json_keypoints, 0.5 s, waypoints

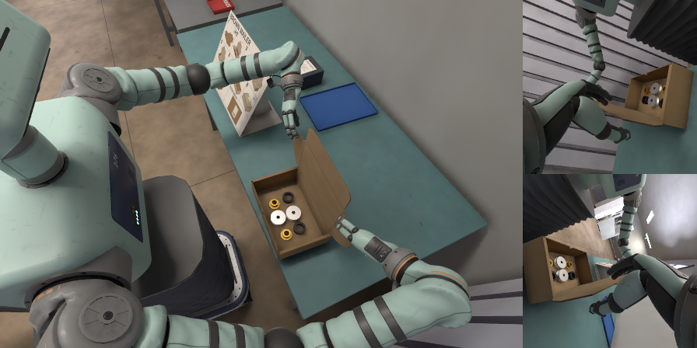R 518 -197 1008, 17 50 -85, -54 77 35, 60, tips 13 3 105, 18 75 106, 4 76 106. L 519 142 1003, 16 -49 -86, 54 77 -34, 60, tips 13 -3 104, 18 -76 105, 4 -76 105. Base. Camera 277 -294 1589, 14 48 -87, 94 -33 -3
{"right": {"points": [497.7, -257.4, 1109.4, 539.1, -227.9, 993.7, 496.4, -166.6, 1021.5], "thumb": [12.8, 3.2, 104.6], "index": [17.7, 75.4, 105.6], "middle": [3.8, 75.6, 105.7]}, "left": {"points": [499.2, 201.5, 1106.1, 540.4, 173.2, 989.9, 497.0, 111.7, 1017.0], "thumb": [13.0, -3.1, 104.3], "index": [17.9, -75.7, 105.2], "middle": [3.5, -75.8, 105.2]}, "base": [0.0, 0.0, 0.000]}

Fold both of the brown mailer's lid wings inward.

{"right": {"points": [491.9, -224.4, 1090.4, 534.3, -205.5, 972.7, 506.2, -136.2, 1000.9], "thumb": [12.8, 3.0, 104.6], "index": [17.7, 75.5, 105.6], "middle": [3.8, 75.8, 105.7]}, "left": {"points": [492.1, 163.8, 1090.8, 535.3, 145.1, 973.4, 507.7, 75.5, 1001.6], "thumb": [13.0, -3.2, 104.4], "index": [17.5, -75.1, 105.0], "middle": [3.6, -76.0, 105.2]}, "base": [0.1, -0.1, 0.000]}
